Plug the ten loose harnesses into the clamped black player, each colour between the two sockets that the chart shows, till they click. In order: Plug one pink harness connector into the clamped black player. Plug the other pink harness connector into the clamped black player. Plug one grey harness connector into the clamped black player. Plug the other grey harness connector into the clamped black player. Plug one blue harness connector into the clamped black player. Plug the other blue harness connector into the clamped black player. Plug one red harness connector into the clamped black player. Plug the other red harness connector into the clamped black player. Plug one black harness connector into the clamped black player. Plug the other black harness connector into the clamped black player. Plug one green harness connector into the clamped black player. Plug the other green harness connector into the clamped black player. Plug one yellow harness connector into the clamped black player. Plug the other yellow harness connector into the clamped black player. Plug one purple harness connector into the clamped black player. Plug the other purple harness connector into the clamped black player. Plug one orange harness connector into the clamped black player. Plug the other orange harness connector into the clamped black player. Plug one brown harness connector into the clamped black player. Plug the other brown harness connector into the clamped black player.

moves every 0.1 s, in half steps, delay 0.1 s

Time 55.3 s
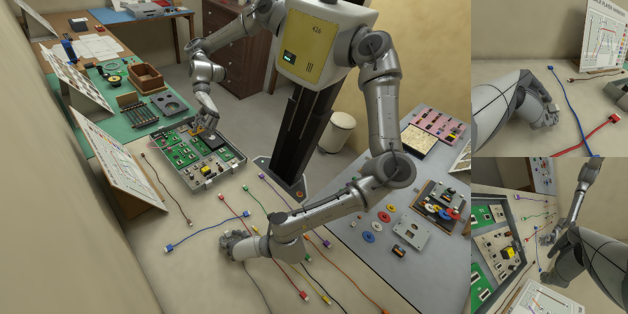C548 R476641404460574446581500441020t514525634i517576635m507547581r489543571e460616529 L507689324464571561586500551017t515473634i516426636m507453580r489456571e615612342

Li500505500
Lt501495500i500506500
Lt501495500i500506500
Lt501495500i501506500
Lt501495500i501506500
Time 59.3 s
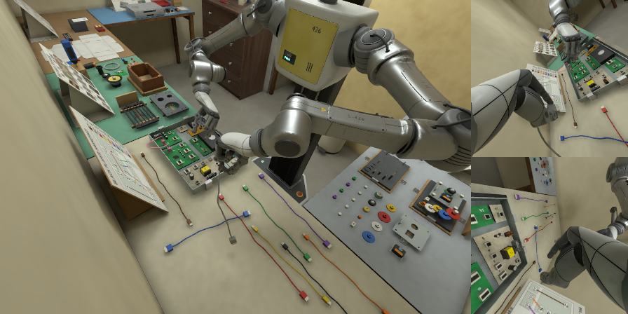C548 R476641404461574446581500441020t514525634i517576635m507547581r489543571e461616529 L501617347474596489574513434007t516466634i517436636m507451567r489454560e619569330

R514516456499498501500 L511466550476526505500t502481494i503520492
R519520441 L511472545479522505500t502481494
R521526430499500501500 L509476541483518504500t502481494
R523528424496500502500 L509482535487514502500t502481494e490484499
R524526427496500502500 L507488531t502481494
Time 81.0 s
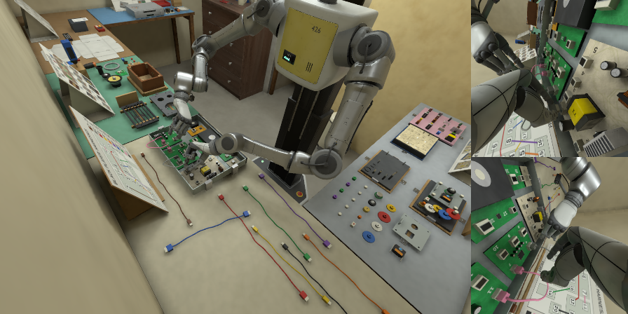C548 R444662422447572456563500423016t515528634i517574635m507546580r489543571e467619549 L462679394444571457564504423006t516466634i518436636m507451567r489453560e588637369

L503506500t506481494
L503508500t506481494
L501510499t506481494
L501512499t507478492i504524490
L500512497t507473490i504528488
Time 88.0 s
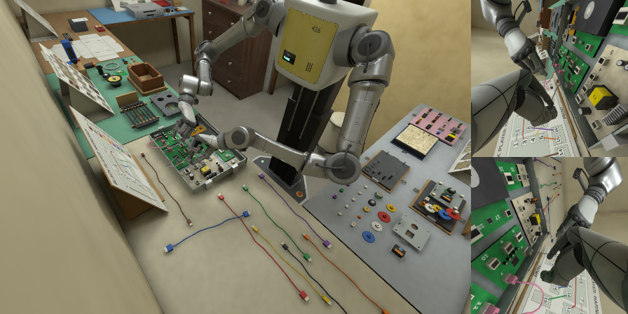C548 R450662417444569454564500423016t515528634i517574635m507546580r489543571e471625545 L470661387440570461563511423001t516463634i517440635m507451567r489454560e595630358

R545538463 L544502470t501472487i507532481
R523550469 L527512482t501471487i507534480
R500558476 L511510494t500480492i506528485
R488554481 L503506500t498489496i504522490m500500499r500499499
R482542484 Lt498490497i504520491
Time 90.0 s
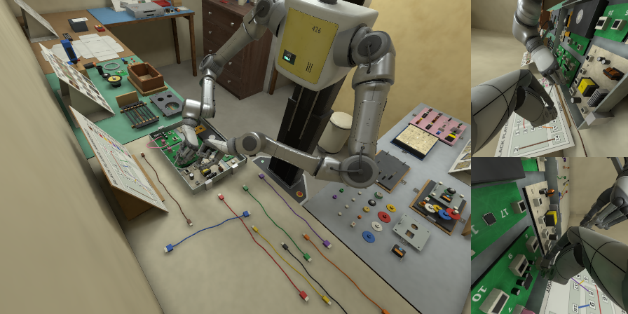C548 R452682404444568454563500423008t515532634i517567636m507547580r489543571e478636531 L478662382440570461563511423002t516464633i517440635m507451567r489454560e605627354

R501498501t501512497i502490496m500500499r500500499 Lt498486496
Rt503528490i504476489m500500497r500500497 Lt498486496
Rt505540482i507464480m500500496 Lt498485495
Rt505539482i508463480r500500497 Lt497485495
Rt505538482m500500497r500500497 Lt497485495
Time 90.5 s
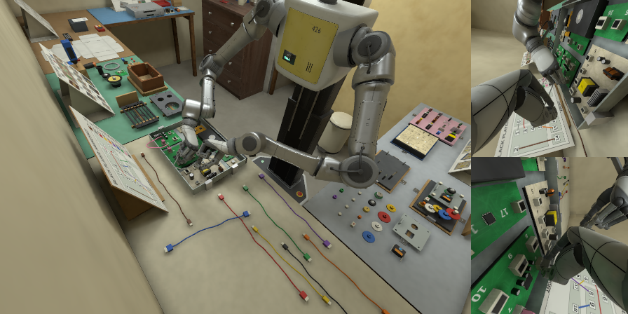C548 R452682404444568454563500423004t516535634i517564635m507547577r489543568e478636531 L478662382440570461563511423002t516464634i517440635m507451567r489454560e605627354

Rt505538482m500500497r500500497 Lt497486495
Rt505538482m500500497r500500497 Lt497486495
Rt504538482m500500497r500501497 Lt497486495
R503496503t504538481i508463479m500500497r500501497 Lt497486496
R503494503t504538481m500500497 Lt497486496
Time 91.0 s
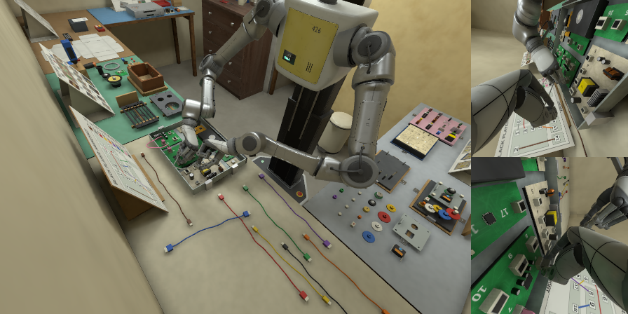C548 R452682404444568454564500423004t516535634i517564635m507547573r489544563e478636531 L478662382440570461563511423002t516464633i517440635m507451567r489454560e605627354

R501490501t504538482m500500497r500501498 Lt497486496
R501486501499500501500t504537482m500501497 Lt497486495
R503482500t504537482r500501499 Lt497486495
R504480501t504538482m500501498r500502499 Lt496486495
R504478501t504538482 Lt496486495
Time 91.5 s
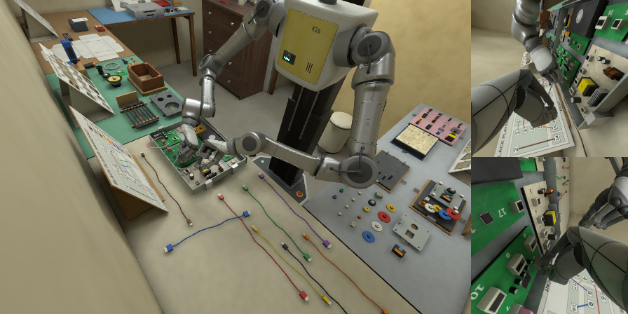C548 R452680404443568453564500423005t516535634i517564635m507548568r489545561e478636531 L478662382440570461563511423002t516464633i518440635m507451567r489454560e605627354

R503486503t504538482 Lt496486496i504519492
R500490500t504537482i507466481 Lt496486496
R500492500t504537482 Lt496486496i501518492
R501494501t504537482 Lt496485495i495514493
Rt504537482 Lt497485495i497515492
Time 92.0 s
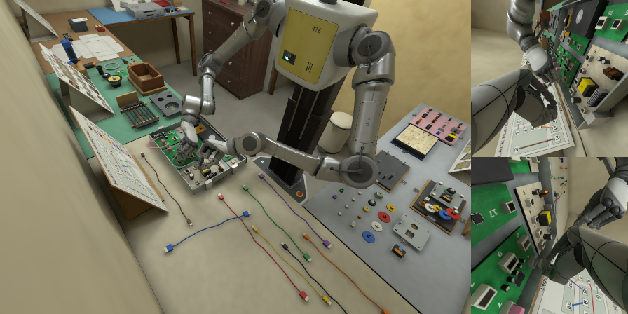C548 R452677404443568453563500423003t516536633i518562634m507548567r489547560e476635532 L478662382440570461563511423002t516464634i518441635m507451567r489454560e605627354

Rt504537482 Lt497485495i503518491
Rt504537482 Lt497486495
Rt504537482 Lt497486496i501518492
Rt504537482 Lt497486495i498517492
Rt504537482 Lt498486496
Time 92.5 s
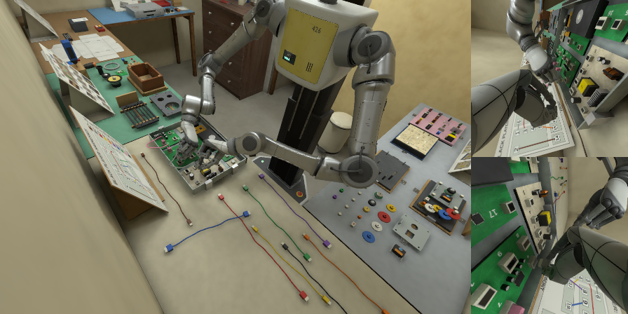C548 R452677404443568453563500423003t516536633i518562634m507548567r489547560e476635532 L478662382440570461563511423002t516464634i522441635m507451568r489454560e605627354

Rt504537482 Lt498486496
Rt504537482 Lt498486496
Rt504537482 Lt498485495
Rt504537482 Lt498485495i503518492
Rt504537482 Lt498485495
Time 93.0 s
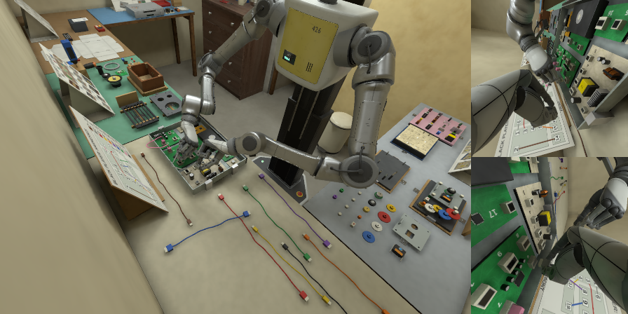C548 R452677404443568453563500423003t516536633i518562634m507548567r489547560e476635532 L478662382440570461563511423002t516464634i518441635m507451568r489454560e605627354

Rt504537482 Lt498485496
Rt503537481 Lt498486496
Rt503537481 Lt498486496
Rt503537482 Lt498486495
Rt503536482 Lt498486495
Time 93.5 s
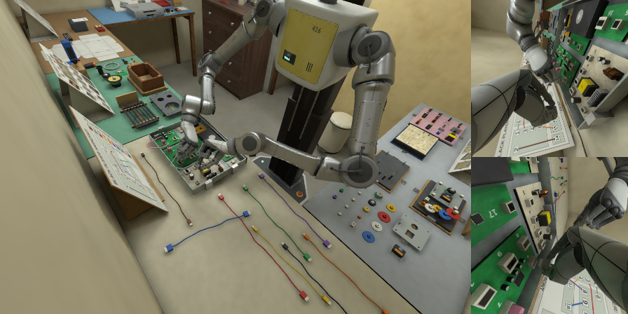C548 R452677404443568453563500423002t516537633i518563634m507548567r489547560e476635532 L478662382440570461563511423002t516464634i520441635m507451568r489454560e605627354

Rt503536482 Lt498486495
Rt503536482 Lt498486496
Rt503536482 Lt499486496
Rt503536482 Lt499486496
Rt503536482 Lt499486496
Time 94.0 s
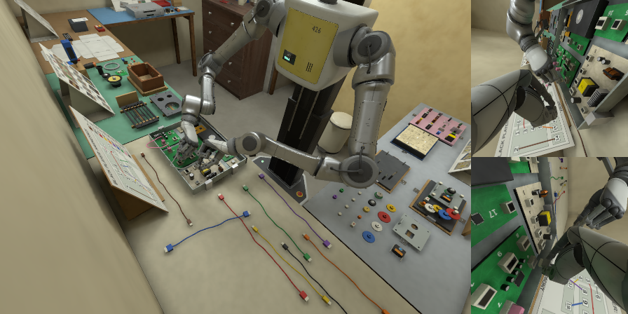C548 R452677404443568453563500423002t516537633i518563634m507548567r489547560e476635532 L478662382440570461563511423002t516464634i520441635m507451568r489454560e605627354

Rt503536482 Lt499486495
Rt503536482 Lt499486495
Rt503536482 Lt499486495
Rt503536482 Lt499486496
Rt503536482 Lt499486496
Rt503536482 Lt499486496
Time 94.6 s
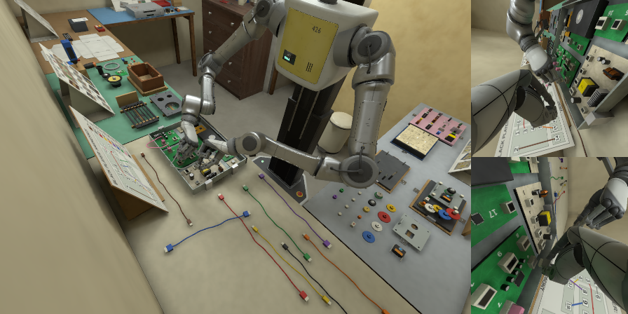C548 R452677404443568453563500423002t516537633i518563634m507548567r489547560e476635532 L478662382440570461563511423002t516464633i520441635m507451568r489454560e605627354

Rt503536482 Lt500486496
Rt503536482 Lt500486496
Rt503536482 Lt500486496
Rt503536482 Lt500486495
Rt503536482 Lt500486495
Rt503536482 Lt500486495
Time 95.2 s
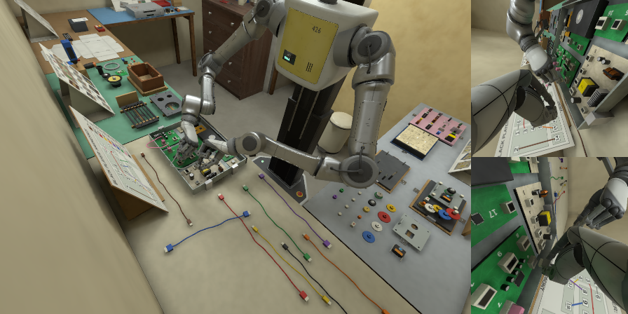C548 R452677404443568453563500423002t516537633i518563634m507548567r489547560e476635532 L478662382440570461563511423002t516464634i520441635m507451568r489454560e605627354

Rt503536482 Lt500486496
Rt503536482 Lt500486496
Rt503536482 Lt500486496
Rt503536482 Lt500486496
Rt503536482 Lt501486496
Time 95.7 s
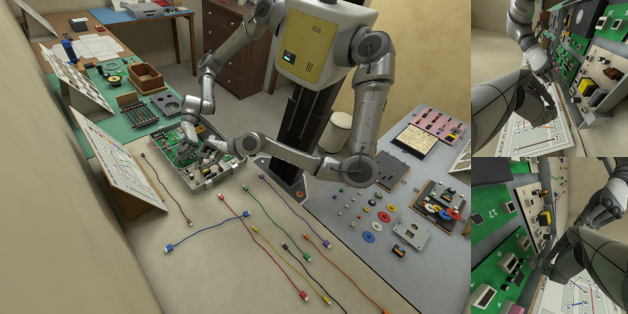C548 R452677404443568453563500423002t516537633i518563634m507548567r489547560e476635532 L478662382440570461563511423002t516464634i520441635m507451568r489454560e605627354

Rt503536482 Lt501486496
Rt503536482 Lt501486495
Rt503536482 Lt501486495
Rt502536482 Lt501486496
Rt502536482 Lt501486496
Rt502536482 Lt501486496
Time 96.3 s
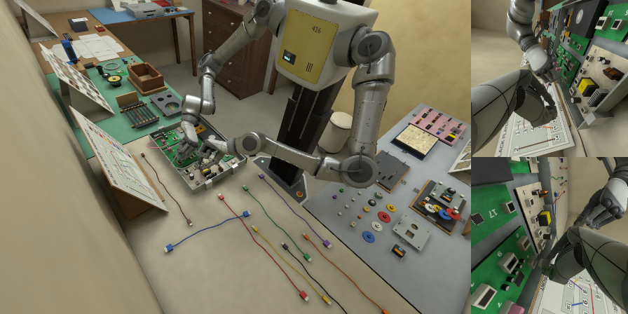C548 R452677404443568453563500423002t516537633i518563634m507548567r489547560e476635532 L478662382440570461563511423002t516464634i520441635m507451568r489454560e605627354

Rt502536482 Lt501486496
Rt502536482 Lt501486496
Rt502536482
Rt502536482
Rt502536482
Rt502536482
Rt502536482
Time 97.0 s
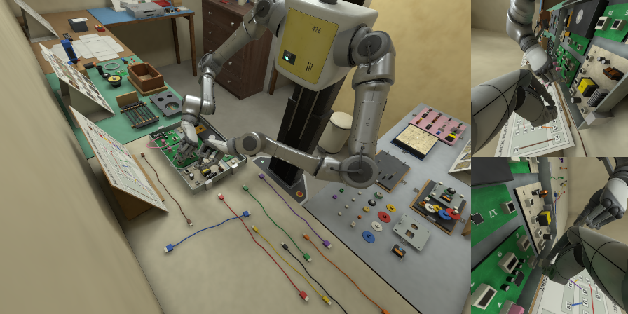C548 R452677404443568453563500423002t516537633i518563634m507548567r489547560e476635532 L478662382440570461563511423002t516464634i520441635m507451568r489454560e605627354

Rt502536482
Rt502536482
Rt502536482
Rt502536482
Rt502536482
Rt502536482
Rt502536482
Rt502536482
Rt502536482
Rt502536482
Rt502536482
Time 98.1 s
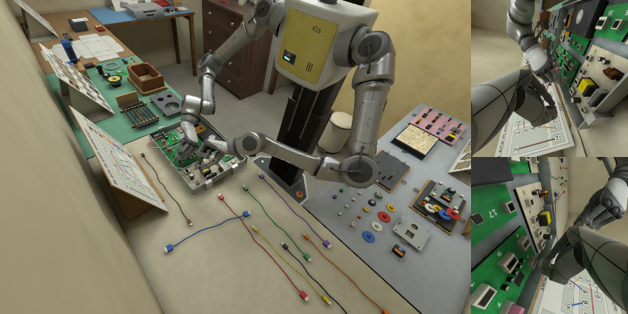C548 R452677404443568453563500423003t516537633i518563635m507548567r489547560e476635532 L478662382440570461563511423002t516464634i520441635m507451568r489454560e605627354

Rt502537482
Rt502537482
Rt502537482
Rt502537482
Rt502537482
Rt502538482
Rt502538481
Rt502538481i507463479 Lt504486496i501519491
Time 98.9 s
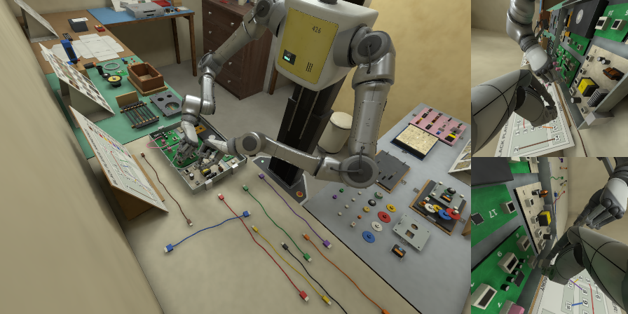C548 R452677404443568453563500423005t516535633i517565635m507548567r489547560e476635532 L478662382440570461563511423002t516464634i520441635m507451568r489454560e605627354

Rt502538481 Lt504486496
Rt502538481 Lt504486496
Rt502538481 Lt504486496
Rt502538481 Lt504486495
Rt502538481 Lt504486495
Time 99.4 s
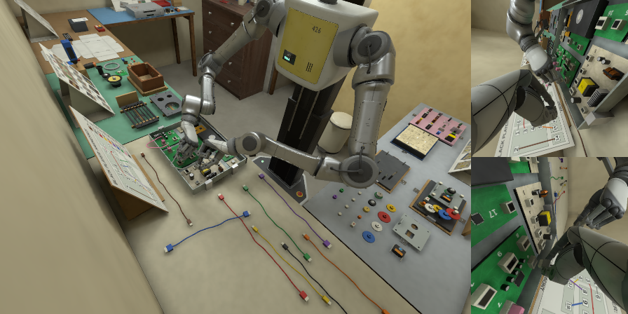C548 R452677404443568453563500423005t516535633i518564635m507548567r489547560e476635532 L478662382440570461563511423002t516464634i520441635m507451568r489454560e605627354

Rt502538481 Lt504486496
Rt502538481 Lt504486496
Rt502538481 Lt505486496
Rt502538481 Lt505486496
Rt502538481 Lt505486496
Rt502538481 Lt505486496
Rt502538481 Lt505486496
Rt502538481 Lt505486496
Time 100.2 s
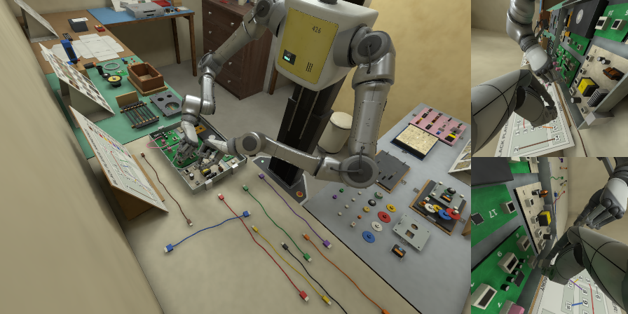C548 R452677404443568453563500423005t516535633i518564635m507548567r489547560e476635532 L478662382440570461563511423002t516464634i520441635m507451568r489454560e605627354

Rt502538481 Lt505486496
Rt502538481 Lt505486496
Rt502538481 Lt505486496
Rt502538481 Lt505486496
Rt502538481 Lt505486496
Rt502538481 Lt505486496
Rt502538481 Lt505486496
Rt502538481 Lt505486496
Rt502538481 Lt505486496
Rt502538481 Lt505486496
Rt502538481 Lt505486496
Rt502538481 Lt506486496
Rt502538481 Lt506486496
Rt502538481 Lt506486496
Rt502538481 Lt506486496
Rt502538481 Lt506486496
Rt502538481 Lt506486496
Rt502538481 Lt506486496
Rt502538481 Lt506486496
Rt502538481 Lt506486496
Rt502538481 Lt506486496i502518491
Rt502538481 Lt506486496
Rt502538481 Lt506486496i500519491
Rt502538481 Lt506486496
